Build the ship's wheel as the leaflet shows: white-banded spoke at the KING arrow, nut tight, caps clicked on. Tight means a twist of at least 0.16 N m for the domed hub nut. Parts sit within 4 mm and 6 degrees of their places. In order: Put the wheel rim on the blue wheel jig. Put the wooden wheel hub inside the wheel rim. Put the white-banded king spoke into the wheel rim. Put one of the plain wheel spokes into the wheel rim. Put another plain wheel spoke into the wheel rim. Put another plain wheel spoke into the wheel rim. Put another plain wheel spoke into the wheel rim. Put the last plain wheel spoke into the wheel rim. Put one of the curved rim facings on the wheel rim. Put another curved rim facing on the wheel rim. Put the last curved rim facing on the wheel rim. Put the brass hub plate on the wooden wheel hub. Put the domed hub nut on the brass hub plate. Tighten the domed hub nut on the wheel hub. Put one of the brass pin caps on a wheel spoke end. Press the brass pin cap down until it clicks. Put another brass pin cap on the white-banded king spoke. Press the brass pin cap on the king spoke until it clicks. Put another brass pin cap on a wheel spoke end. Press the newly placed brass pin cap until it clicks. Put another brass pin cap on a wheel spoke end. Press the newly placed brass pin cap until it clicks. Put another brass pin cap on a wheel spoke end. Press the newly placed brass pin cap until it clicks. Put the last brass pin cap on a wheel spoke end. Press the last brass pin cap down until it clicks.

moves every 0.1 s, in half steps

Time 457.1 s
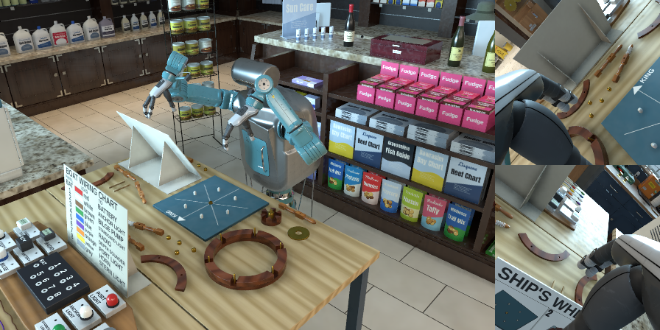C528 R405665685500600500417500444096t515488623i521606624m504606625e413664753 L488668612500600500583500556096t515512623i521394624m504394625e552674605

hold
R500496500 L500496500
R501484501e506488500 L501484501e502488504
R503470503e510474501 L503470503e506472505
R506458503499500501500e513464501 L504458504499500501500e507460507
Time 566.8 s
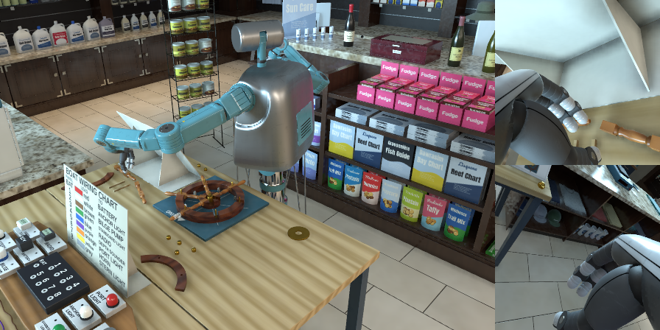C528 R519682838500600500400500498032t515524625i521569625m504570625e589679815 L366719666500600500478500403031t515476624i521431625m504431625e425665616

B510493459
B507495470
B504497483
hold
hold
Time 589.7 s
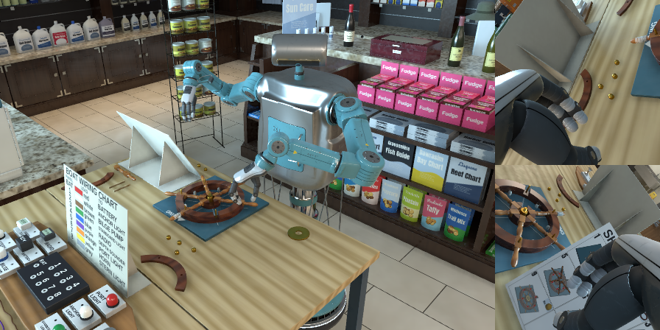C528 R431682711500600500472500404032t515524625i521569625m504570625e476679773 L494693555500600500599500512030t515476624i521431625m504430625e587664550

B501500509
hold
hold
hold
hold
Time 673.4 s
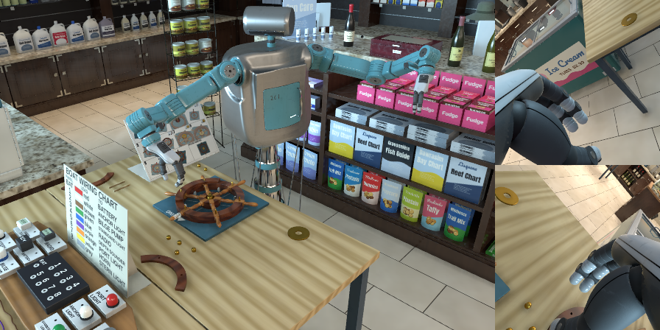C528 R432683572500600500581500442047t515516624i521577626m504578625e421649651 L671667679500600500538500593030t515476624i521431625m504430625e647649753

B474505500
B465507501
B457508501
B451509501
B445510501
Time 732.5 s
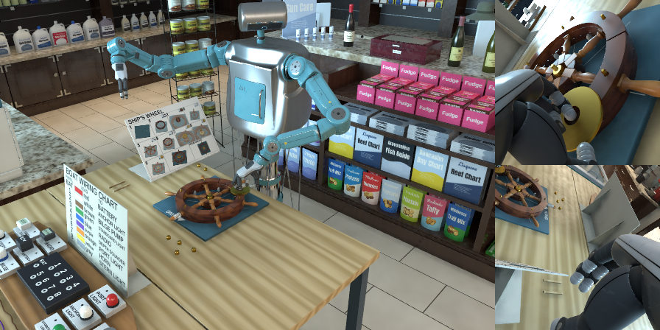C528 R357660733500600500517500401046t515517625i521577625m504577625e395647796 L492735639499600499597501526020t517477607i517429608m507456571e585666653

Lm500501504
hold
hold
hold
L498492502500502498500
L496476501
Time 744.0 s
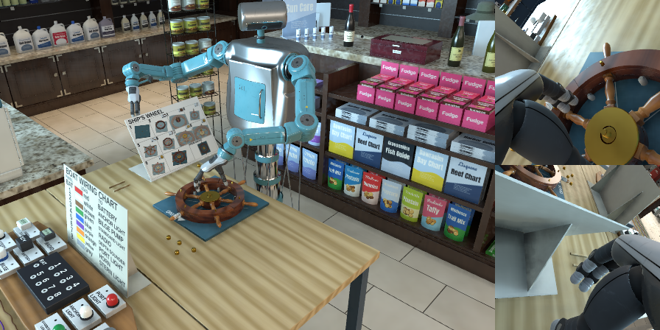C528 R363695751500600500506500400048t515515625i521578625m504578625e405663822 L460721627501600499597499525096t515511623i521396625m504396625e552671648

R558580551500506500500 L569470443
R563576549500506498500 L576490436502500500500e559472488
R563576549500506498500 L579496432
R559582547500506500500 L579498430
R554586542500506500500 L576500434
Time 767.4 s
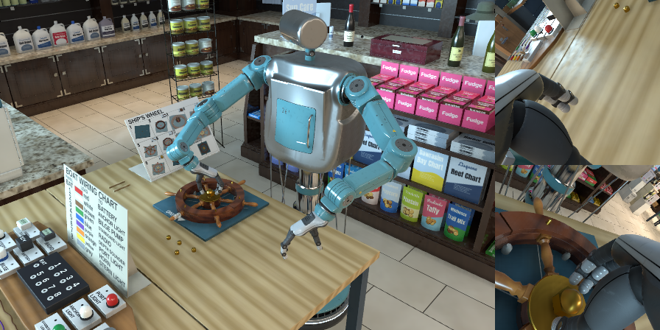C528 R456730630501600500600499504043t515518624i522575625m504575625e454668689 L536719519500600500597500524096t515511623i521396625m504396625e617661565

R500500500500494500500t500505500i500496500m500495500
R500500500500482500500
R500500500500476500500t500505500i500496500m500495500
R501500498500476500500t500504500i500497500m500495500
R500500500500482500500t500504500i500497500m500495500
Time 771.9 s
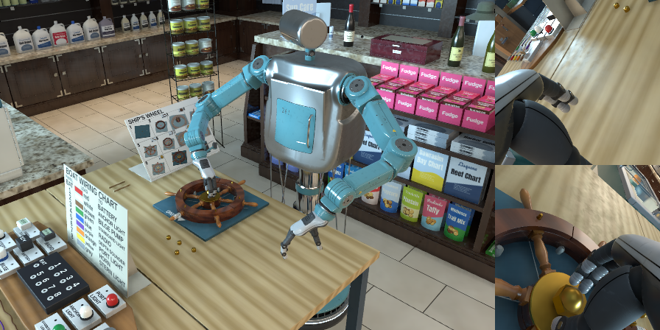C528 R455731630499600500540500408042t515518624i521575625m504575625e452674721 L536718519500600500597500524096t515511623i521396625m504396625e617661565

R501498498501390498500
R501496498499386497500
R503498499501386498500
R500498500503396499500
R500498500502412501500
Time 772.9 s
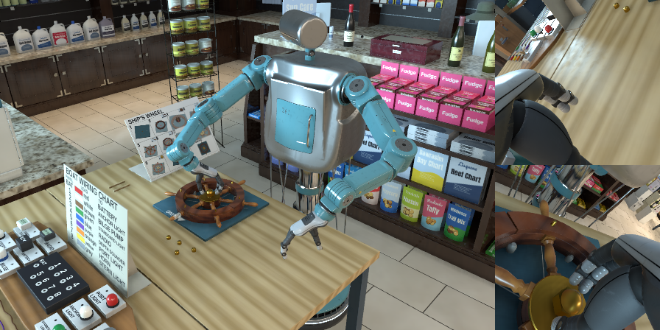C528 R455730630501600500599499511042t515518624i521575625m504575625e455667687 L536719519500600500597500524096t515511623i521396625m504396625e617661565

R500500500500498500500t500503500i500498500m500498500
R500500500500488500500t500505500i500496500m500495500
R500500500500478500500t500505500
R500500500500474500500t500504500i500497500m500495500
R501500498500476500500t500504500i500497500m500496500
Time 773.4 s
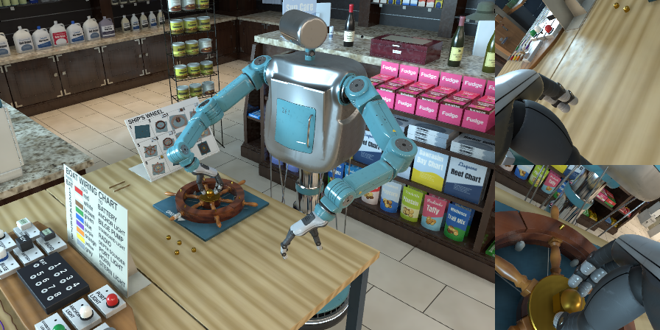C528 R455730630501600500597499526032t515524624i521571625m504569625e456666683 L536719519500600500597500524096t515511623i521396625m504396625e617661565

R500502500499484502500t500504500m500495500
Rt500504500i500497501m500501500
R499500502502502501500t500499500i500497501
R500500500502508501500i500496500
R500500500500520500500t500505499i500498499m500498500
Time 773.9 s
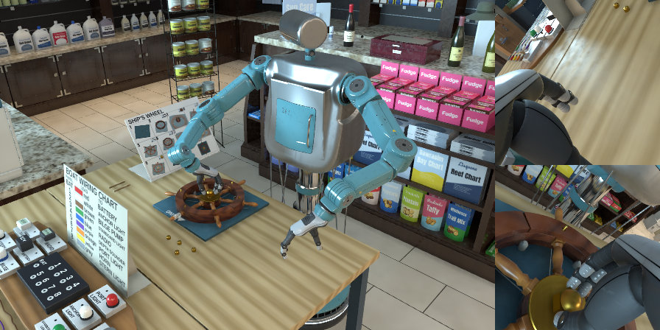C528 R456730630500600500596500526030t515524625i521567626m504570625e457666682 L536719519500600500597500524096t515511623i521396625m504396625e617661565

R498500499500536500500t501513497i500494498m500495499
R500500500500564500500t501519495i499490497m500493498e475514563
R500500500500588500500t502518495i499489497m500493498
R501502503498604499500t502515496m500495498
R500502500498612499500t503517495
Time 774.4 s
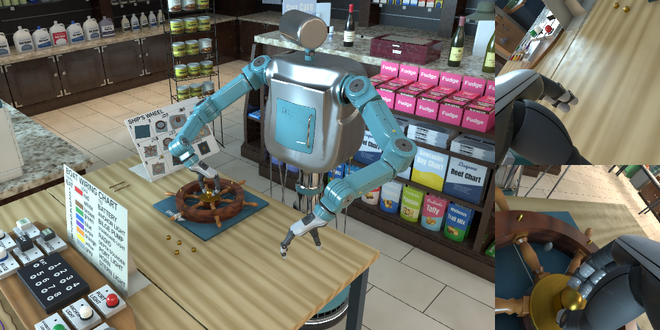C528 R455730630500600500590500457025t514528624i521567625m504567625e451670701 L536719519500600500597500524096t515511623i521396625m504396625e617661565

R500500500500612500500i499489497e489512612
R500500500500610500500
R502502501498606499500i499488497e512516581
R503500499497602501500e540550563
R501500498497602501500e558572542
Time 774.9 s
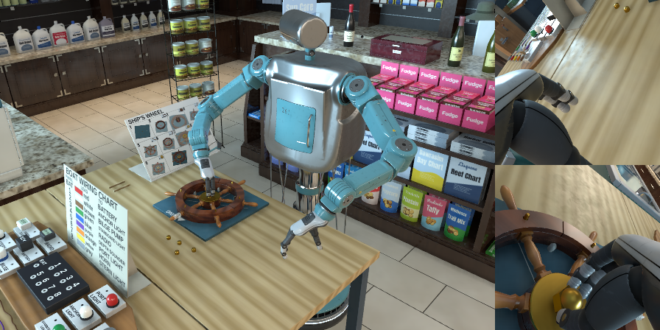C528 R456730630500600500516500401025t514528624i521567625m504567625e454676723 L536718519500600500597500524096t515511623i521396625m504396625e617661565

R501502498498606499500
R501502498500610500500
R499502497499614502500
R498500499501616503500
R498500499501618503500
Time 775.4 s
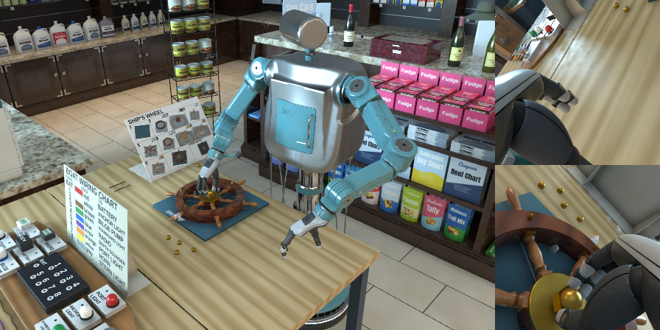C528 R456730630500600499425500434025t515527624i521567625m504567624e471694721 L536719519500600500597500524096t515511623i521396625m504396625e617661565

R498500499501612503500
R500500500501594503500
R500500500502568501500
R500500500502536501500t503516496i500490497m500497499
Rt503512497i500492498m500498500
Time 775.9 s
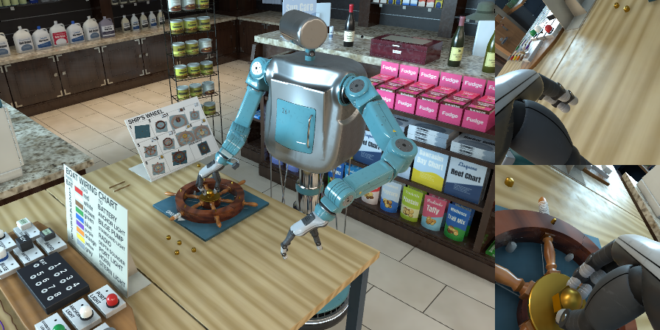C528 R456730630500600499400500491025t515527624i521567625m504566624e484700704 L536719519500600500597500524096t515511623i521396625m504396625e617661565

Rt503513497
Rt503512497
Rt502510497i499493498
Rt501504499i500497499m500499499
R500500500500498500500t500499500i500501500m500501500
R500500500500490500500i500501500
R500500500500482500500t500499500i500502500m500502500
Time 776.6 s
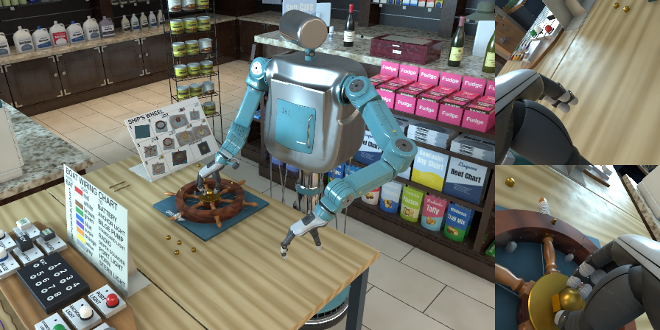C528 R456730630499600500401499488028t515525624i522568625m504567625e484700704 L536719519500600500597500524096t515511623i521396625m504396625e617661565

R500500500500462500500t500498500i500502500m500503500
R500500500500440500500t500496500i500504500m500505500
R500500500500418500500t500494500i500506500m500507500e446476571
R500502500501400498500m500505500
R499500502501392498500
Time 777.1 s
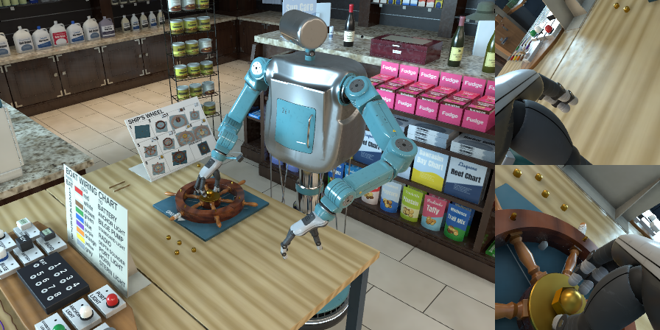C528 R456731630499600500425500434040t515520624i522575625m504575625e473696718 L536719519500600500597500524096t515511623i521396625m504396625e617661565

R499500502499392497500
R500500500499392497500
R498498499499392497500i499500500
R497498501499394497500
R496498501499396497500
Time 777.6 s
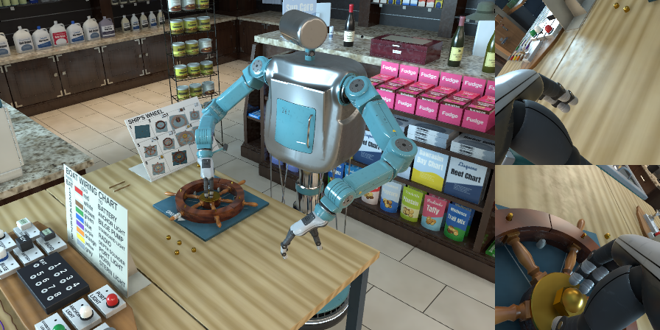C528 R456731630499600500504500400042t515519624i521575625m504575625e456680725 L536719519500600500597500524096t515511623i521396625m504396625e617661565

R498498499499396497500
R499498497499394497500
R501498498501392498500
R501498498501392498500
R503498499501392498500
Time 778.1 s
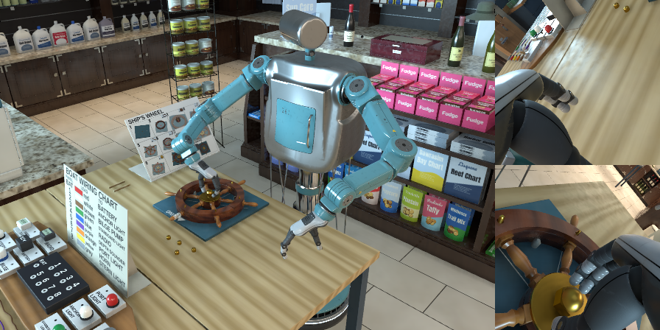C528 R455731630500600499589500454042t515519624i521575625m504575625e453674705 L536719519500600500597500524096t515511623i521396625m504396625e617661565

R503498499503392499500
R501498498502404501500
R500498500502420501500
R499498502502450501500
R500498500501478503500
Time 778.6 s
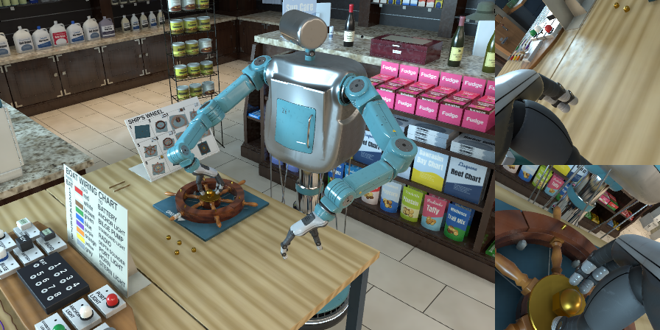C528 R456730630501600500596499529042t515519624i521575625m504575625e458667682 L536719519500600500597500524096t515511623i521396625m504396625e617661565

hold
hold
hold
R500500500500504500500t500504500i500496500m501497500
R500502500500506500500t500505500i500495500m501496500
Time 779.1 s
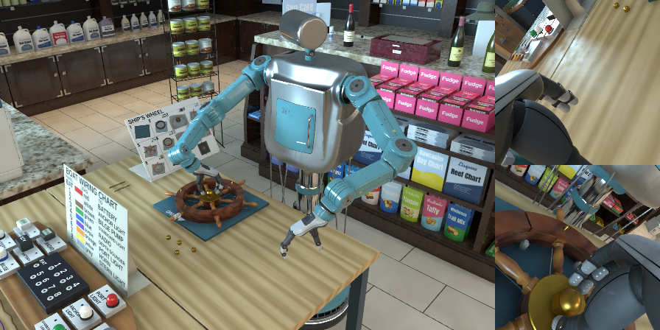C528 R456730630500600500596500529038t515520624i521573625m504574625e458667682 L536719519500600500597500524096t515511623i521396625m504396625e617661565

R497502501500508500500i500495500m500496500
R500500500500506500500t500504500i500495500m500496500
R500500500500504500500t500503500i500495500m500496500
Rt500503500i500495500m500496500
R500500500500504500500t500504500i501500500m500496500
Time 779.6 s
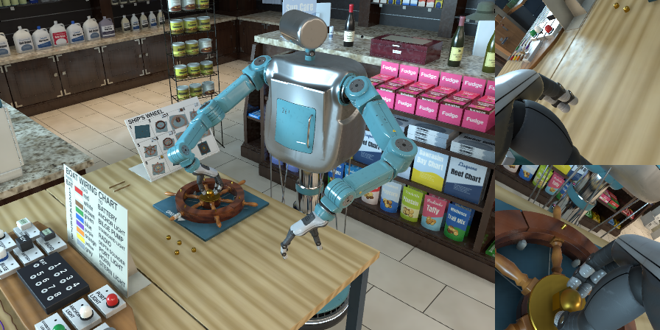C528 R456730630500600500597500526028t515525624i521568626m504568625e457668683 L536719519500600500597500524096t515511623i521396625m504396625e617661565

R500500500500506500500t500501500i500498500m500501500
R497500501500520500500t501507498i500494498m500499499
R499500502500538500500t501513496i499489497m500496498
R500502500500564500500t502514496i499489497m500495498
R500502500500588500500t503515496i499489497m500494499e478524587
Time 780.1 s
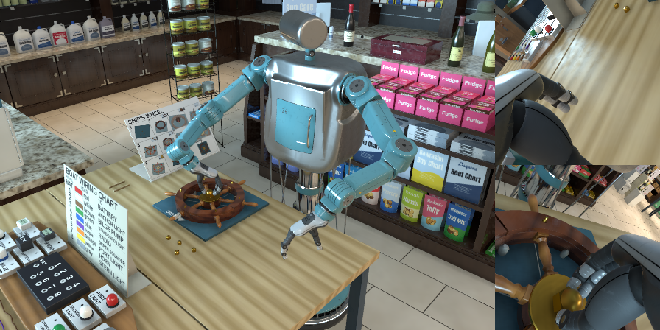C528 R456731630500600500599500489026t515527624i521567625m504567624e455671691 L536719519500600500597500524096t515511623i521396625m504396625e617661565

R500500500500604500500t503516496i500488497
R500500500500612500500
R499502502498616499500
R499502502498614499500
R499502502498610499500e519524578
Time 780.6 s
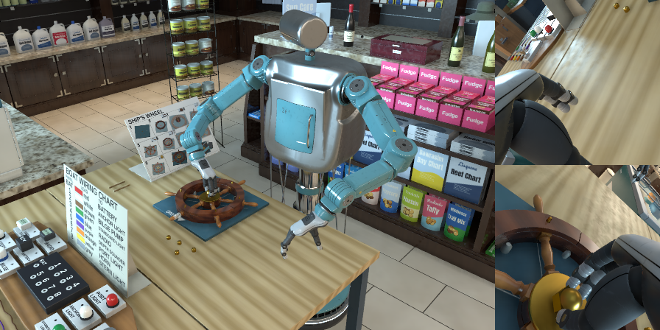C528 R456730630500600500543500410024t514527624i522567626m504566625e453677718 L536719519500600500597500524096t515511623i521396625m504396625e617661565

R500502500500604500500
R500502500499604502500
R500502500499606502500
R500502500499610502500e565568487
R501502498499614502500
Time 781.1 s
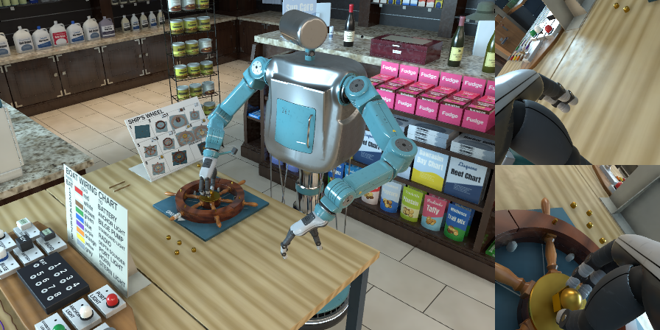C528 R456731630500600500460500408024t514527624i522566626m504566625e464688725 L536719519500600500597500524096t515511623i521396625m504396625e617661565

R501502498501618503500
R498500499501620503500
R498500499501612503500
R500500500501594503500t504516495i498488496e554516417
R500500500502566501500
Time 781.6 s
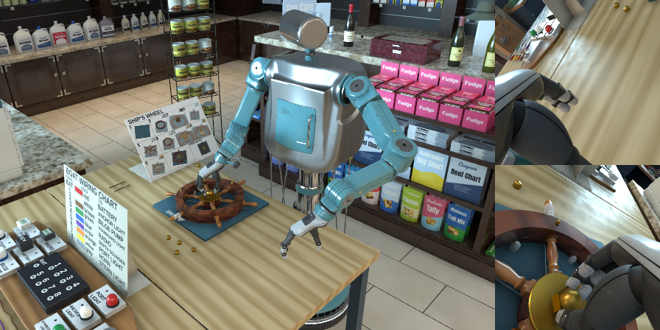C528 R456731630500600499401500490024t515527624i522566625m504566625e483700706 L536719519500600500597500524096t515511623i521396625m504396625e617661565

R500500500502532501500t504514497i498489497m501498499
Rt504511498i499492498m501499499
hold
Rt503511497
Rt502509498i499493498
Rt501503499i500497499m500499500
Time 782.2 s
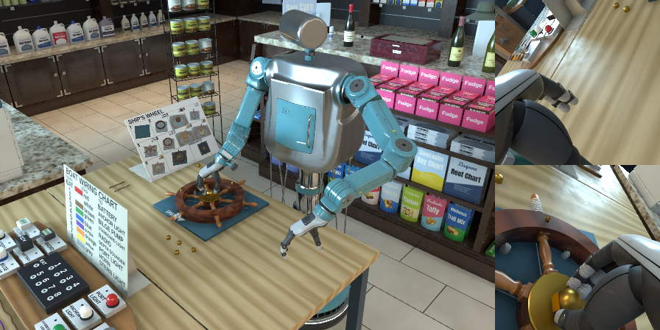C528 R455731630500600500400500498026t516526624i521567625m504566625e485700702 L536719519500600500597500524096t515511623i521396625m504396625e617661565

R501500498502498501500t500499500i500501500m500501500
R501500498502490501500t500499500i500501500
R500500500500480500500t500498500i500502500m500502500
R500500500498460499500t500498500i500502500m500502500
R500502500500438500500t500495500i500506500m500505500
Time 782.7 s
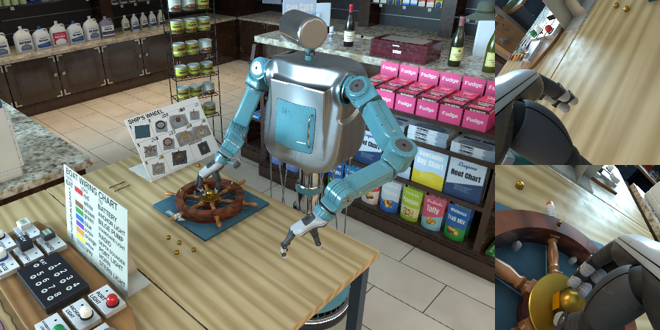C528 R456731630499600500403499476032t515523624i521570626m504569625e483700706 L536719519500600500597500524096t515511623i521396625m504396625e617661565

R499502502500416500500t500495500i500506500m500507500
R499500502501400498500m500505500e432464581
R500500500501394498500
R500500500499392497500
R499500502499392497500
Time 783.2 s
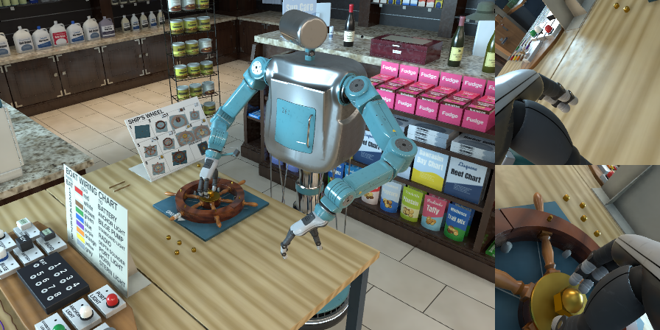C528 R456731630499600501460500408042t515519624i521575626m504575625e467690724 L536719519500600500597500524096t515511623i521396625m504396625e617661565

R497498501499394497500
R497498501499396497500
R496498499499396497500
R496498499499396497500
R498498499499394497500
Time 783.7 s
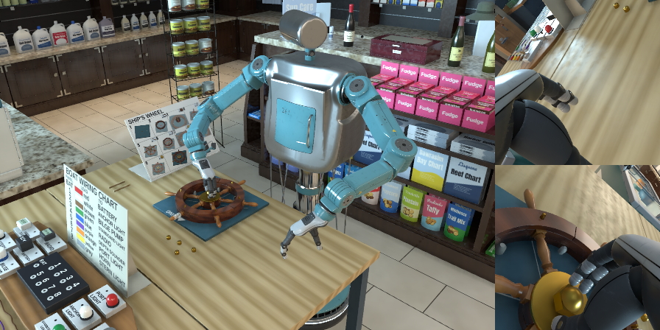C528 R455731630499600500551500414042t515519624i521575626m504575625e454677721 L536719519500600500597500524096t515511623i521396625m504396625e617661565

R501498498501392498500
R501498498501392498500
R501498498501392498500
R500498500501394498500
R500498500502406501500
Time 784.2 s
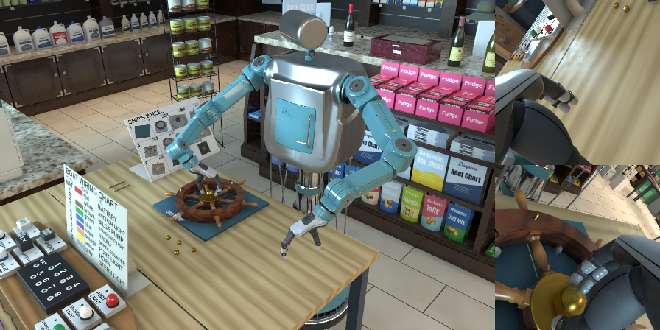C528 R455731630501600499600499493042t515519624i521575626m504575625e454671695 L536719519500600500597500524096t515511623i521396625m504396625e617661565

R500498500502424501500
R500498500502454501500
R500498500502482501500
hold
hold
hold
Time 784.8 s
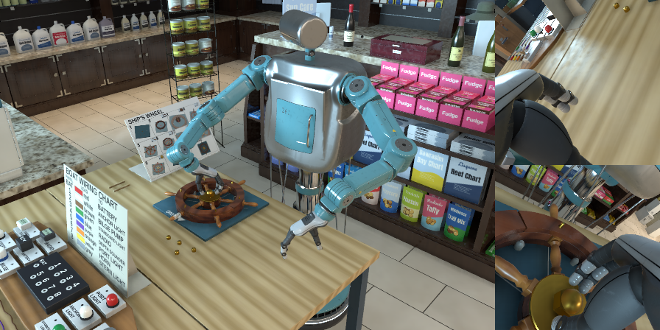C528 R455731630501600500598499521042t515519624i521575626m504575625e457668684 L536719519500600500597500524096t515511623i521396625m504396625e617661565

R500500500500504500500t500504500i500495500m500496500
R500500500500508500500t500505500
R500500500500510500500i500494500m500496500
R500500500500510500500t500504500i500494500m500496500
Rt500503500i500494500m500496500
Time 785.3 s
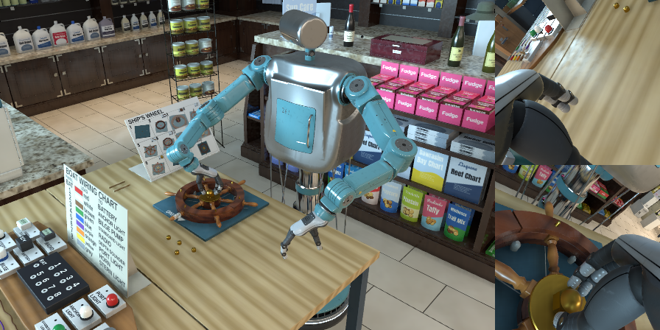C528 R455731630501600500599499515031t516524624i521569626m504570625e456668686 L536719519500600500597500524096t515511623i521396625m504396625e617661565

Rt500503500i500499499m500496500
R500502500499502502500t500499500i500500499m500496500
R498502499499506502500t500505499i500494499m500499500
R497500501500520500500t501512497i500489498m500497499
R499500502500536500500t501518495i499485496m500495497
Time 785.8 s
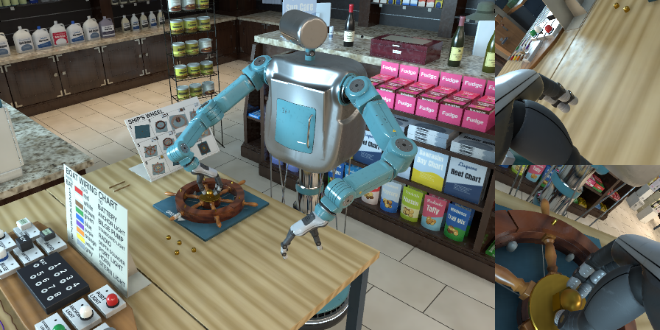C528 R456731630500600500600500508027t515526624i522567626m504568625e456669688 L536719519500600500597500524096t515511623i521396625m504396625e617661565

R500502500500560500500
R500500500500584500500t503517496m500494498
R498500499500602500500e485524605
R497502501500610500500
R497502501498610499500
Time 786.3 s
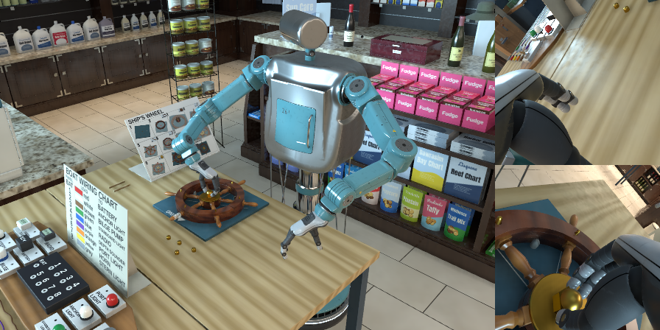C528 R456731630500600500578501437025t515527624i521566625m504567625e453675710 L536719519500600500597500524096t515511623i521396625m504396625e617661565

R497502501498608499500
R499502502498606499500e520522569
R499502502500604500500
R500502500500606500500
R500502500499610502500
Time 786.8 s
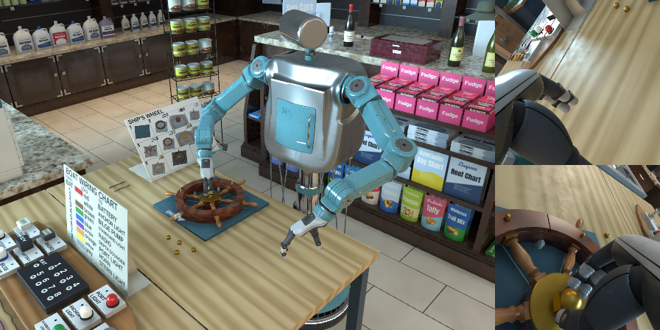C528 R456731630500600500493500400025t514527624i521566625m504567625e458682726 L536719519500600500597500524096t515511623i521396625m504396625e617661565

R498502499499614502500
R497502501499614502500
R497502501499614502500
R498502499499614502500
R500500500501602503500
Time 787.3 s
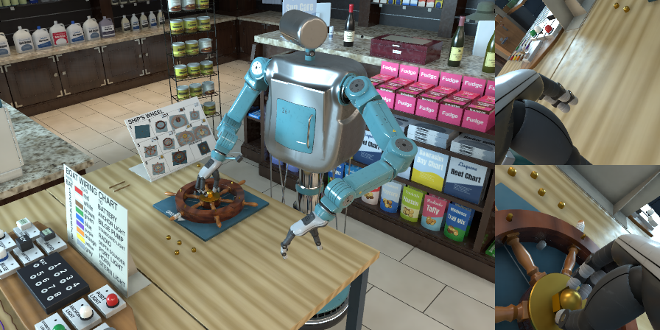C528 R455731630500600499411500454025t515526624i521566625m504566624e476697714 L536719519500600500597500524096t515511623i521396625m504396625e617661565

R500500500501584503500
R500500500502554501500
Rt504517495
Rt504514496i499489497m501497499
Rt504512497i499490498m501498500
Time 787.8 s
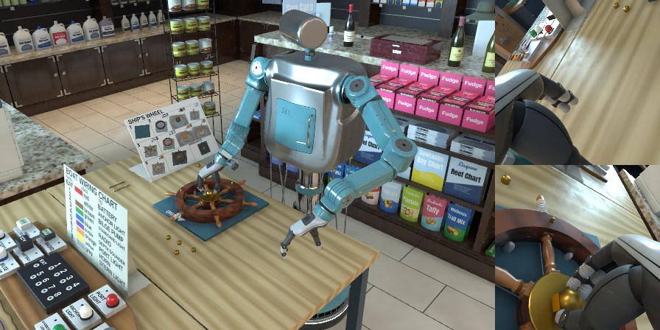C528 R455731630500600500400500493025t515526624i521566625m504566625e484700703 L536719519500600500597500524096t515511623i521396625m504396625e617661565

Rt503512497
Rt502508498i500493498m500499499
Rt500502499i500498499m500499499
R500502500500496500500t500499500i500501500m500500499
R500502500500488500500t500499500i500501500m500501500
R502500501500476500500t500499500i500502500m500502500
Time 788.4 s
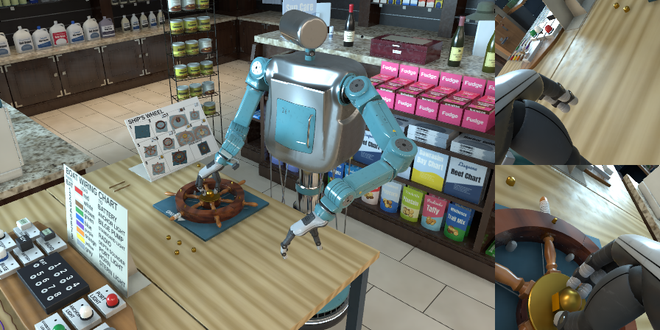C528 R455731630500600500401500487029t515524624i521568626m504568625e483700704 L536719519500600500597500524096t515511623i521396625m504396625e617661565

R500500500500454500500t500498500i500502500m500503500
R500500500500432500500t500494500i500507499m500507500
R499502502500412500500t500495500i500507499e440472575
R499502502498398499500i500505500m500504501
R500500500499394497500
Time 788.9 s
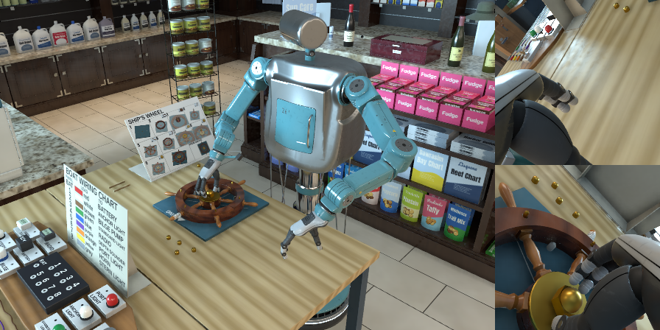C528 R456731630499600500435499424042t515519624i521576625m504575625e471694720 L536719519500600500597500524096t515511623i521396625m504396625e617661565

R500498500499394497500
R500498500499394497500i500499500
R497498501499394497500
R496498501499396497500
R496498499499398497500
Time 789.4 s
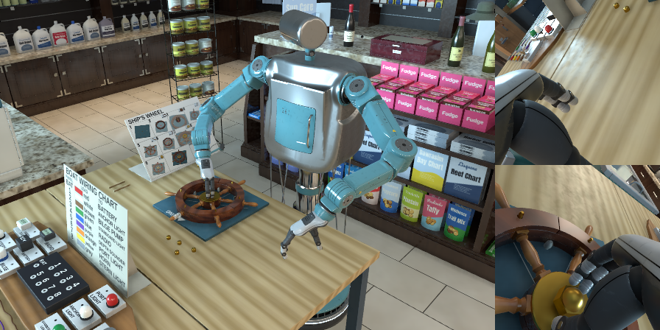C528 R456731630499600500525500403042t515519624i521575625m504575625e455679725 L536719519500600500597500524096t515511623i521396625m504396625e617661565

R498498499501398498500
R499498497501394498500
R499498497499392497500
R501498498499392497500
R502498501500394500500
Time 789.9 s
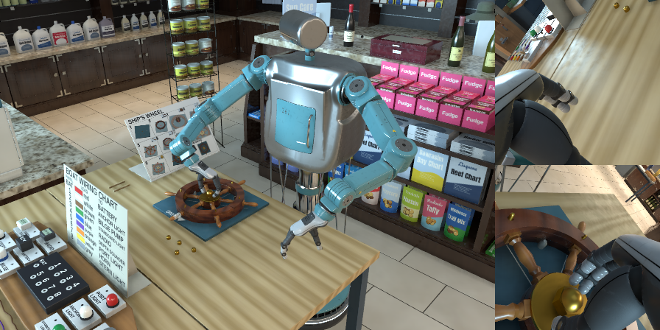C528 R455731630501600499590499456042t515519624i521575625m504575625e452673704 L536719519500600500597500524096t515511623i521396625m504396625e617661565

R500498500502398501500
R500498500502412501500
R500498500502432501500
R500500500502462501500
hold
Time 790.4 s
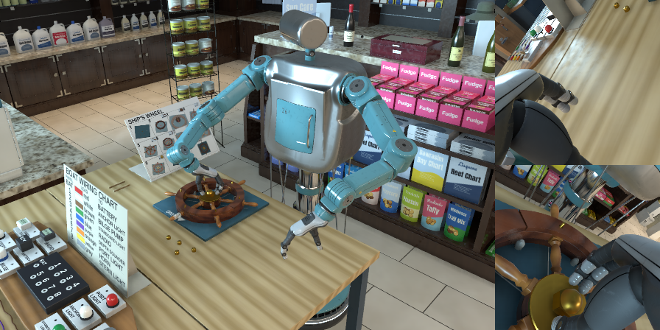C528 R455731630502600500597499523042t515519624i521575625m504575625e457668684 L536719519500600500597500524096t515511623i521396625m504396625e617661565

hold
hold
hold
R500500500501504503500t500503500i500497500m500496500
R500500500499508502500t500504500i500495500m500495500
R499500502500508500500t500504500i500495500m500495500
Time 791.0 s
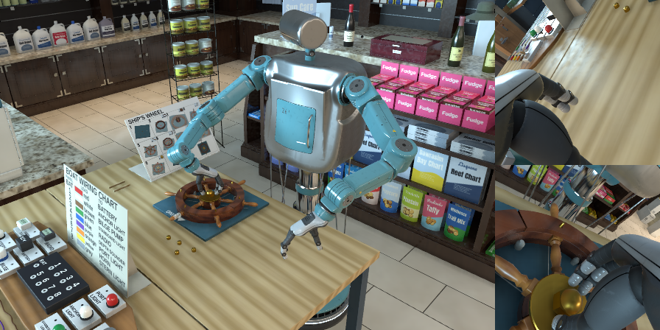C528 R455731630500600500598500521037t515521624i521572625m504572626e457668684 L536719519500600500597500524096t515511623i521396625m504396625e617661565

R499500502500508500500t500504500i500495500m500495500
Rt500503500i500495500m500495500
R500500500500504500500t500503500i500495500m500497500
R498500499t500504500i499500500m500500499
R498500499500506500500t500502500i500498499m500498499
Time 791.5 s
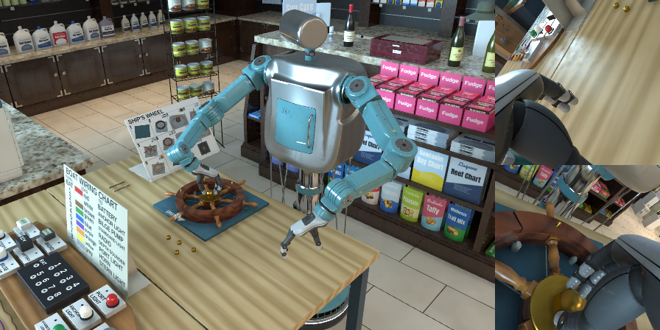C528 R456731630500600500599500516029t515525624i521568626m504568626e456668686 L536719519500600500597500524096t515511623i521396625m504396625e617661565

R498500499500518500500t500508498i500493498m500495498
R500500500500536500500t501514496i500488497m500492498
R500500500500562500500t502516495i499487496m500491497
R498502499500586500500t502516496e481522591
R498502499500604500500i499488497
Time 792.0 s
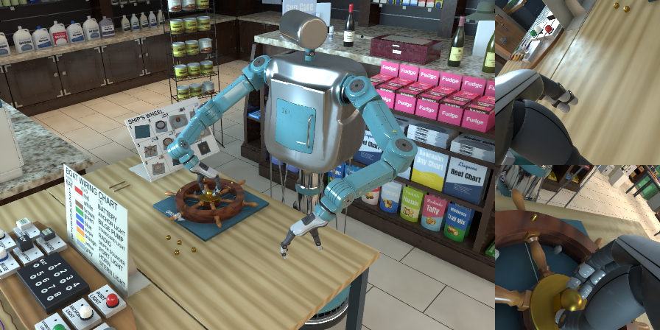C528 R456731630500600500596500474025t515527624i521566625m504567625e453672698 L536719519500600500597500524096t515511623i521396625m504396625e617661565

R497500501500612500500m501492498
R497502501498614499500
R497502501497612501500
R499502502498608499500e518522573
R499502502498604499500
